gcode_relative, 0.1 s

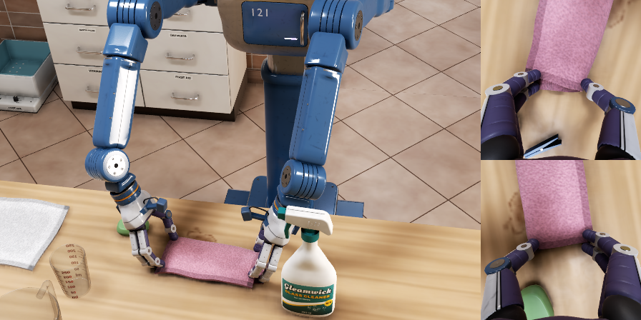R 673 -171 21, 11 43 -90, 98 -17 4, 67, tips 0 -43 145, 12 41 147, -12 41 146. L 674 37 22, 13 -37 -92, -98 -16 -7, 63, tips 0 40 145, 12 -38 146, -12 -42 147. Camera 1586 227 1113, -73 -17 -66, -19 98 -5

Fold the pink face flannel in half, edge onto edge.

T1 G91 G1 X0.0 Y0.0 Z0.0 A0.4 B-0.1 C0.0 S67.3
T2 G91 G1 X0.2 Y1.1 Z-0.2 A-0.4 B-0.1 C0.8 S61.1
